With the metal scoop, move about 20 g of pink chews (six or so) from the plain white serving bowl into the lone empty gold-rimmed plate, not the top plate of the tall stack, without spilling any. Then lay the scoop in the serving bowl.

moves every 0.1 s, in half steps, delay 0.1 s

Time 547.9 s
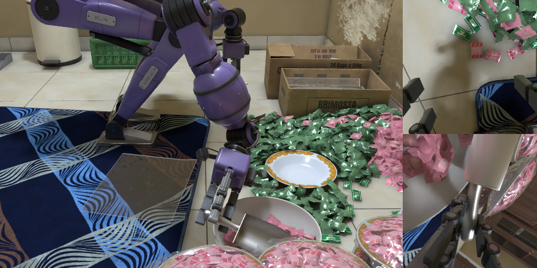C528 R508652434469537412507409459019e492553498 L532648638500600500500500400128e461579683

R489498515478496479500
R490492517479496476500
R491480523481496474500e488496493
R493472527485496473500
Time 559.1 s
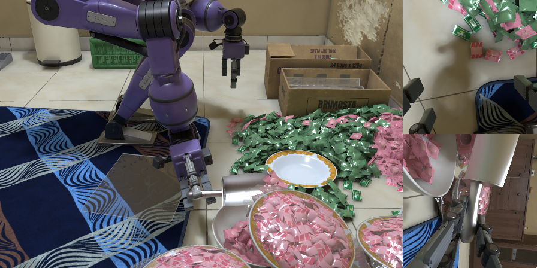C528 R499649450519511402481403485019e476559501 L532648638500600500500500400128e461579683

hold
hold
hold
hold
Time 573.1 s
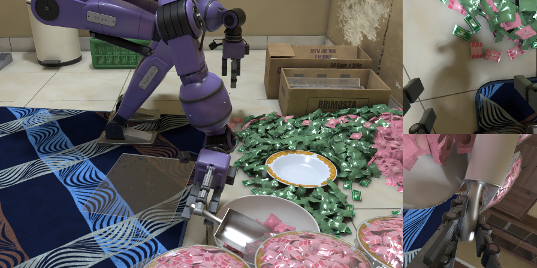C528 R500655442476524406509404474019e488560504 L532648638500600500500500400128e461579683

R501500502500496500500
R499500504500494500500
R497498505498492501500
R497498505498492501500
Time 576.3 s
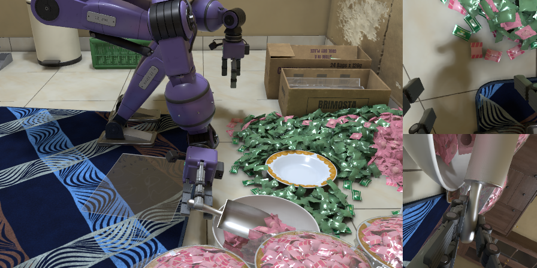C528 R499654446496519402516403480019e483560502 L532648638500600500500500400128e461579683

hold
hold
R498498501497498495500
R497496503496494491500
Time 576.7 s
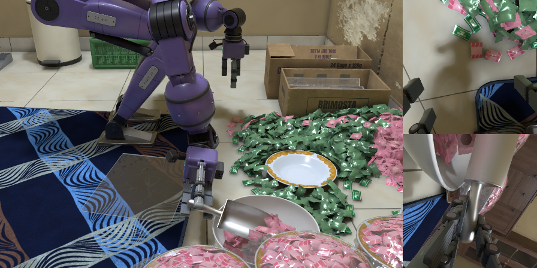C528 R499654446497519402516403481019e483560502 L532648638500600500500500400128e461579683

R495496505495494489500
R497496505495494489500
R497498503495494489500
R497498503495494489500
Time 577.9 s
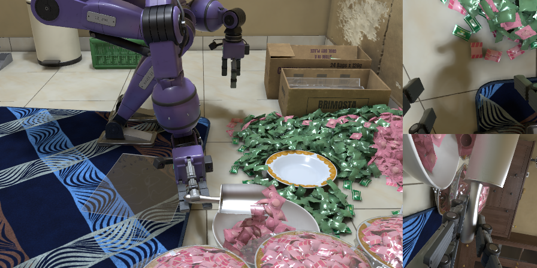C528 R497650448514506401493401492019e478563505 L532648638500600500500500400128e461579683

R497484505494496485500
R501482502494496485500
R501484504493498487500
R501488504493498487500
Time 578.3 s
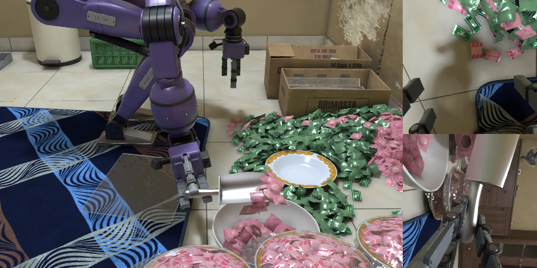C528 R497647449517500401482402497019e477563506 L532648638500600500500500400128e461579683

R501492502
R500496500
hold
hold
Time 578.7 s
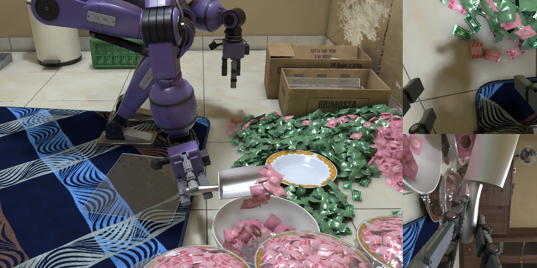C528 R497646450517497402478402499019e477564507 L532648638500600500500500400128e461579683

hold
hold
hold
hold
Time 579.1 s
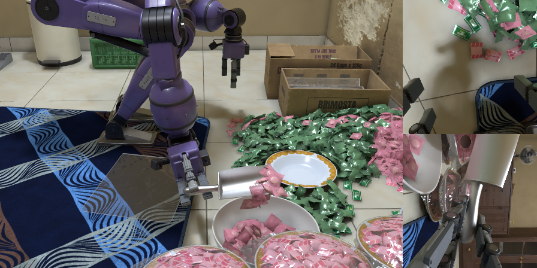C528 R497646450517497402479402499019e477564507 L532648638500600500500500400128e461579683

hold
hold
hold
hold
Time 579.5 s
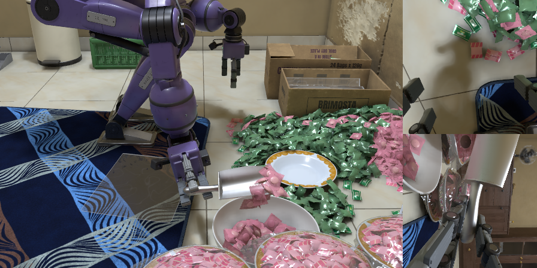C528 R497646450517497402479402499019e477564507 L532648638500600500500500400128e461579683

hold
hold
hold
hold
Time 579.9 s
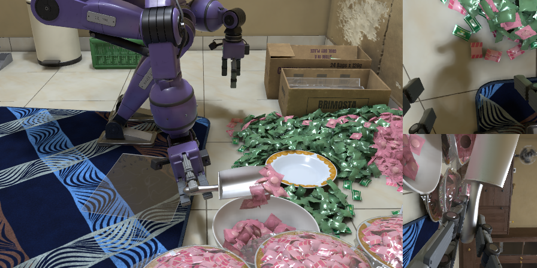C528 R497646450517497402479402499019e477564507 L532648638500600500500500400128e461579683

hold
hold
hold
hold
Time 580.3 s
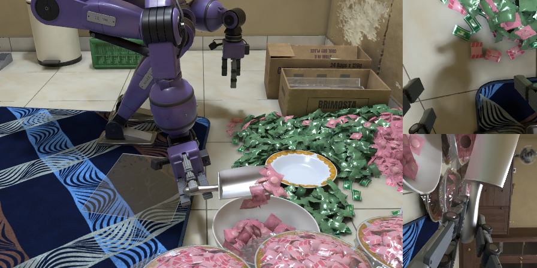C528 R497646450517497402479402499019e477564507 L532648638500600500500500400128e461579683

hold
hold
hold
hold
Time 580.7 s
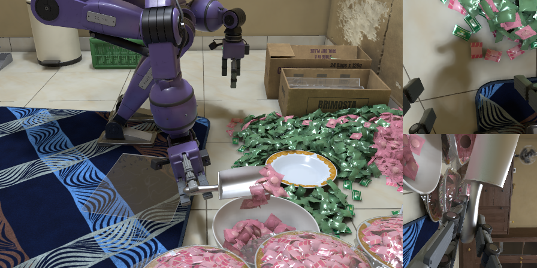C528 R497646450517497402479402499019e477564507 L532648638500600500500500400128e461579683

hold
hold
hold
hold
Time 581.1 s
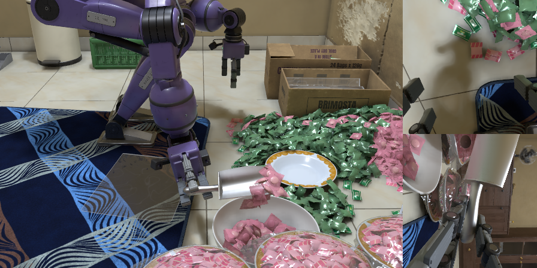C528 R497646450517497402479402499019e477564507 L532648638500600500500500400128e461579683

hold
hold
hold
hold
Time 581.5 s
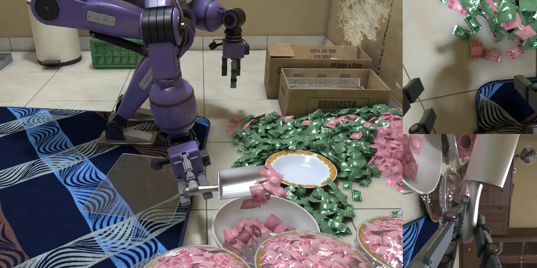C528 R497646450517497402479402499019e477564507 L532648638500600500500500400128e461579683

hold
hold
hold
hold
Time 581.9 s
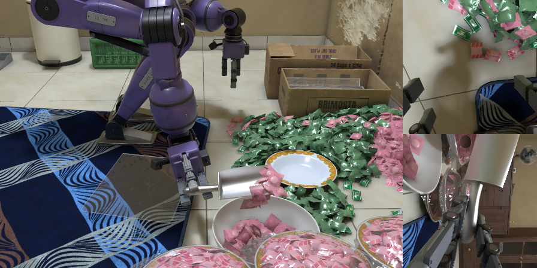C528 R497646450517497402479402499019e477564507 L532648638500600500500500400128e461579683

hold
hold
hold
hold
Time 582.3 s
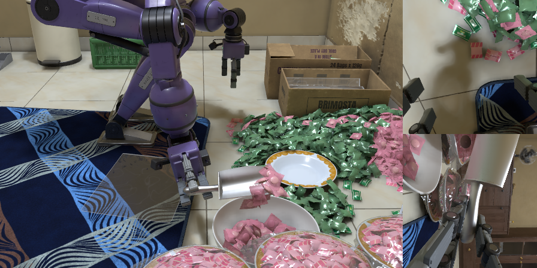C528 R497646450517497402479402499019e477564507 L532648638500600500500500400128e461579683

hold
hold
hold
hold
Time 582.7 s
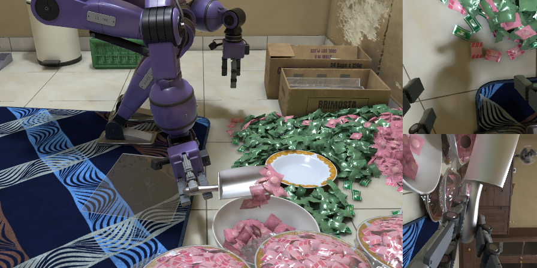C528 R497646450517497402479402499019e477564507 L532648638500600500500500400128e461579683

R513498517500496500500
R527498539500492500500
R536498551500490500500
R539498554500488500500
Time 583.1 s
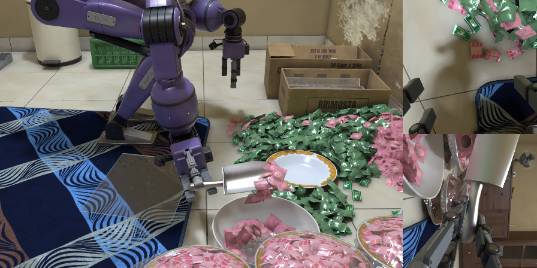C528 R501645455521498402479402498019e478563507 L532648638500600500500500400128e461579683

R539498556500488500500
R539498556500490500500
R540500558501490502500
R538504558501490502500
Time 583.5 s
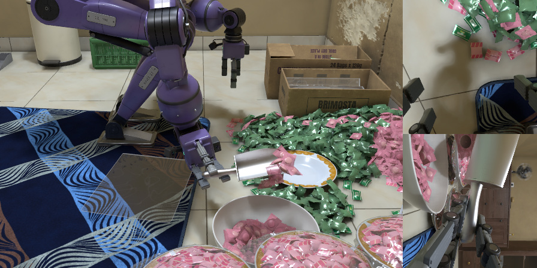C528 R509645468529498404480402496019e480564508 L532648638500600500500500400128e461579683

R536506559501490502500e522512519
R534508559501490502500
R536510559501492502500
R532512560501492502500
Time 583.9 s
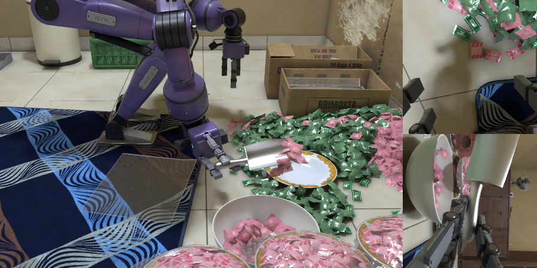C528 R517647481536500407483402494019e484567511 L532648638500600500500500400128e461579683

R532512560501492502500
R530514558501492502500
R532516560501494502500
R530516560501494504500
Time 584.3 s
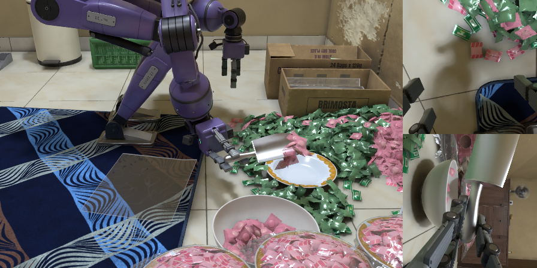C528 R524650494541501409486401493019e487571518 L532648638500600500500500400128e461579683

R530516560503492503500
R530516558503492503500e521514534
R530518558504492507500
R530518558506494509500
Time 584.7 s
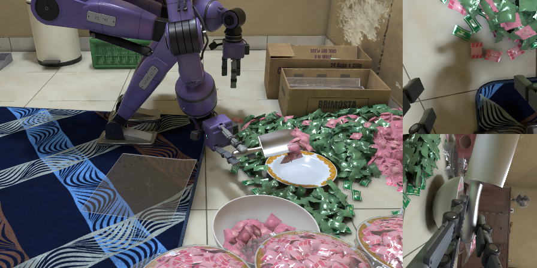C528 R531653507546504411490401491019e490574527 L532648638500600500500500400128e461579683

R524516554509494512500
R522516546512494513500
R514514529514496515500
R508510516517498516500
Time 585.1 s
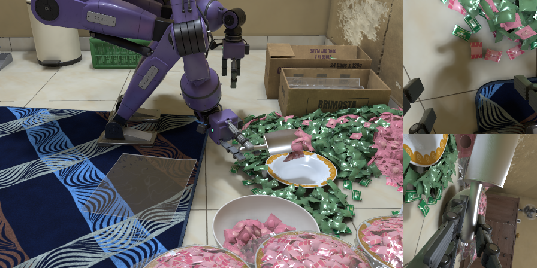C528 R536657518549515414500401483019e494575530 L532648638500600500500500400128e461579683

R504508507517500516500
R503508505515500517500
R503506503515500517500
R505504503519502516500
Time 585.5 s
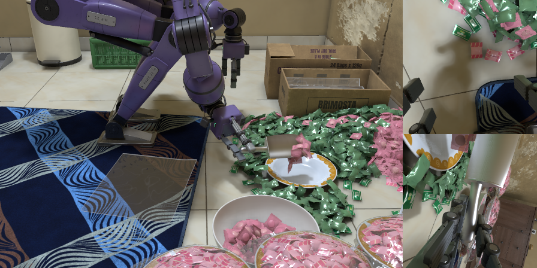C528 R537659520546532417514405471019e495572523 L532648638500600500500500400128e461579683

R504502501521504515500e515474461
R504500501523504517500
R506496500525504518500
R506494498527506518500
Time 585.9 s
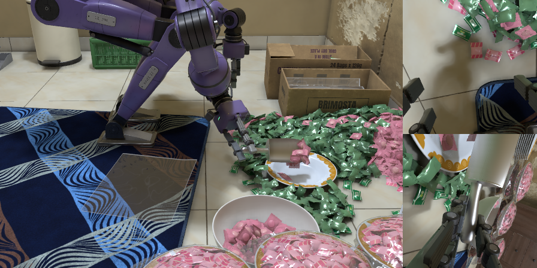C528 R537659520538551423526414456019e498566515 L532648638500600500500500400128e461579683

R507492496529506517500
R507490496529508517500
R507488496530510519500
R508488498532510519500
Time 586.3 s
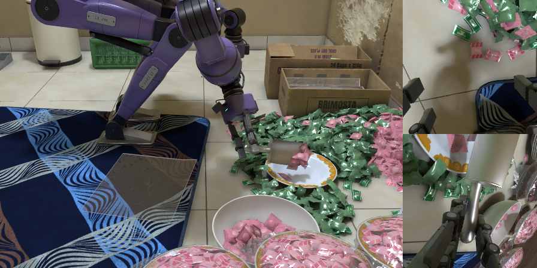C528 R539657520525571435535430437019e500557504 L532648638500600500500500400128e461579683

R507488496531510517500
R507488496531512517500e515450463
R507490496532512519500
R510488497532512519500
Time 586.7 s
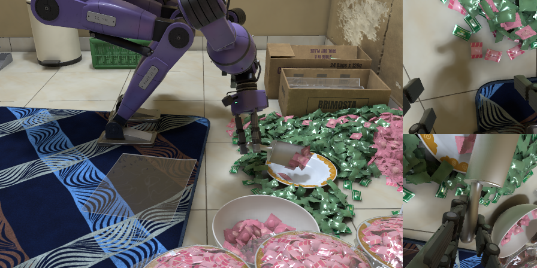C528 R541655519509588452538453420019e502547495 L532648638500600500500500400128e461579683

R507488496531514517500
R509488496531516515500
R509490494529516517500
R507490496529516517500
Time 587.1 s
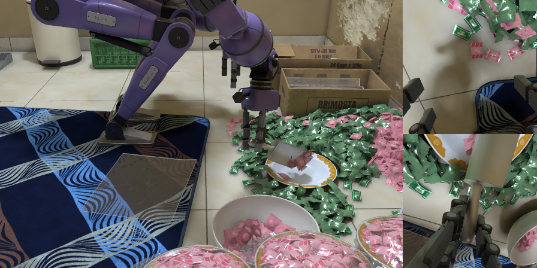C528 R542653519492596474533478408019e504538489 L532648638500600500500500400128e461579683

R508490498529516515500
R505490497526516514500
R506490498521512511500
R504494499514508507500
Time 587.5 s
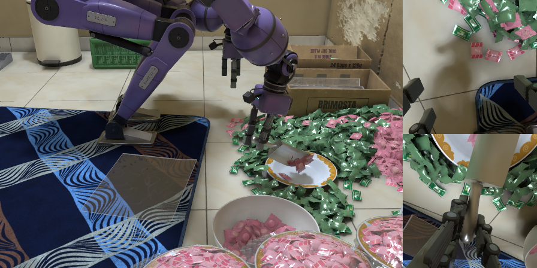C528 R544651518478598496524501403019e506533487 L532648638500600500500500400128e461579683

R502496499507506502500
R500498500502502501500
R499500498
hold
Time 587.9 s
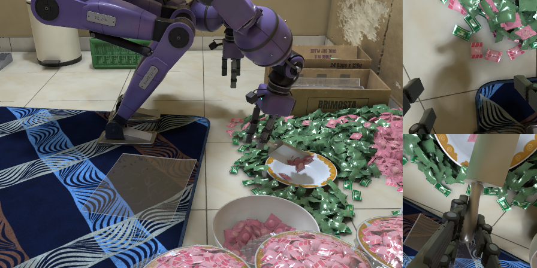C528 R544650518476597502521507402019e506532486 L532648638500600500500500400128e461579683

hold
hold
hold
hold
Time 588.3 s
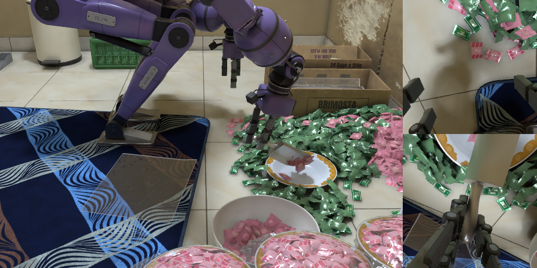C528 R544650518476597502521507402019e506532487 L532648638500600500500500400128e461579683

hold
hold
hold
hold
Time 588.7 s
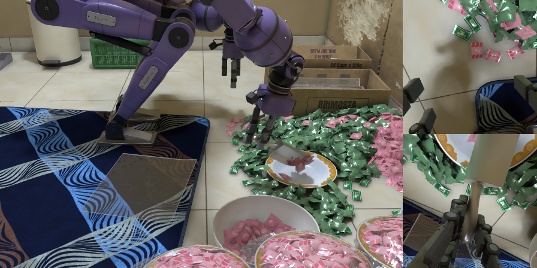C528 R544650518476597502521507402019e506532487 L532648638500600500500500400128e461579683

hold
hold
hold
hold
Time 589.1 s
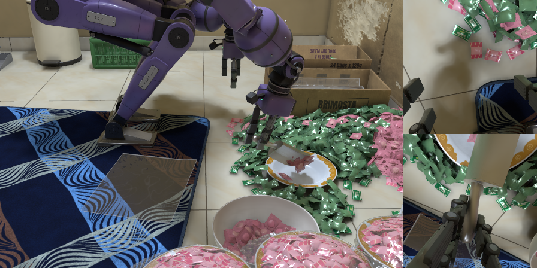C528 R544650518476597502521507402019e506532487 L532648638500600500500500400128e461579683

hold
hold
R499498498495494497500 L508494475497502497460e516502504
R498496494486486493500 L515486448492504494460e532502510
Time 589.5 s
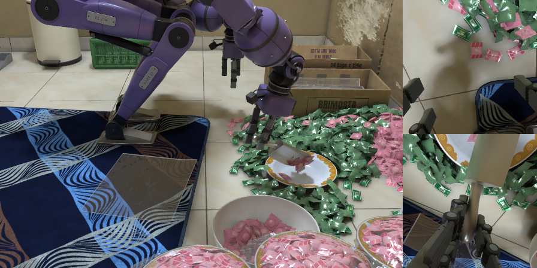C528 R544650518476597501521506403019e506532487 L532648637500600500500500400128e461579683

R499496490479480491500 L518482435490506492460e541504506
R499494490477478490500 L519482429490508492500e544504503
R499494490477476490500 L520484427490508492460e545504499
R502494491476474488500 L521484428490506492460e539504490
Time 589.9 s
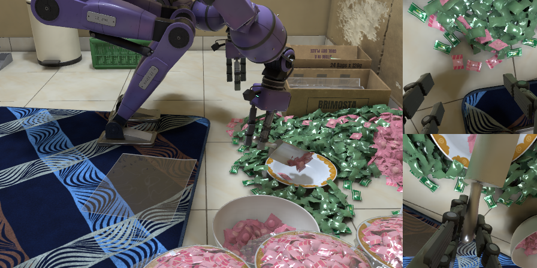C528 R544649516483597483536489407019e507532487 L536644622506600493495493400095e469580684

R502494491476474486500 L519482429488506493460e535504485
R500494492476476486500 L518482427488508493460e529506478
R497496490476476488500 L521482428488508493460
R499496490476476486500 L520482427488508493500
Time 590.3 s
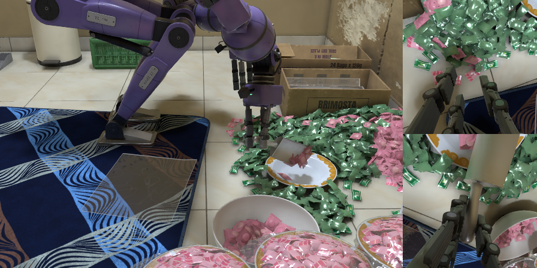C528 R544648514498593463550469419019e506534487 L540641607511598485489486402024e477581680

R499496490475474484500 L520482427488508493500
R499496488476474486500 L519482429488508493500
R498496486478476485500 L519484431488508493500e530500473
R499496488477476483500 L521484428488508493500e540500477
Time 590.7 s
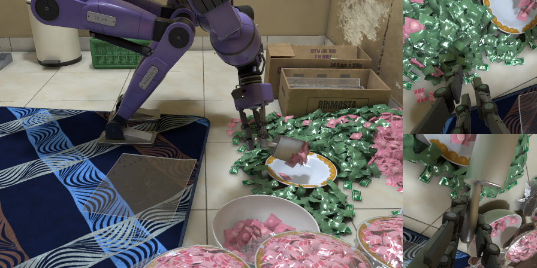C528 R544647511517584448559449438019e504537489 L545637591515596475482478404013e482582672

R498496486477474483500 L519486431488508495500e534500471
R498496486479474483500 L519488431488508495500e526500464
R498498484480474480500 L521490430488508495500e533496469
R496498485480474480500 L522494434490506494500e538494471
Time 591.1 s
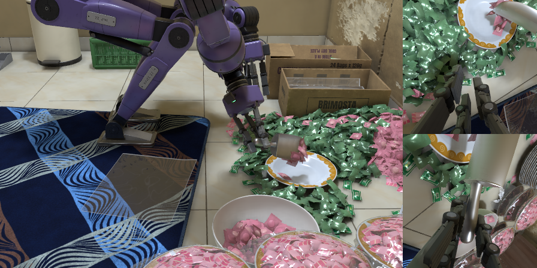C528 R544646508538571440562433459019e501541490 L549634575517593467475471407013e489582666

R498498484480474480500 L520494435490506494500e531494467
R498498484480474480500 L518496435491506496500e525496462
R497500482480476480500 L521500437491506496500
R497500482482476480500 L521502439493506496500
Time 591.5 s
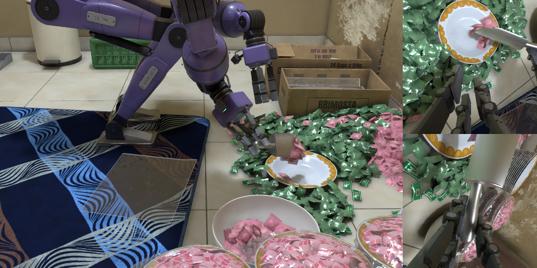C528 R543646504559555441556419482019e497544491 L554633561519590460470466411013e496581658

R498498484482474478500e488518511 L522504441493506496500
R498498484482474478500 L522506443493504496500
R500500485484478479500 L521510445493504496500
R498500486487480481500 L519510445493504496500
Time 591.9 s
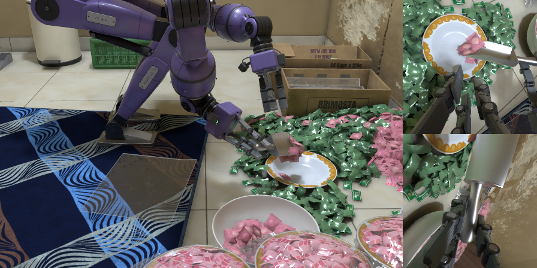C528 R543646501577536448544410503019e494549494 L559635548519587454466462414013e502579649

R499500490489482482500 L521512447495504495500
R498500494493488487500 L521514447495502497500
R499500498497494495500 L521514447495502497500
L521512447495504495500
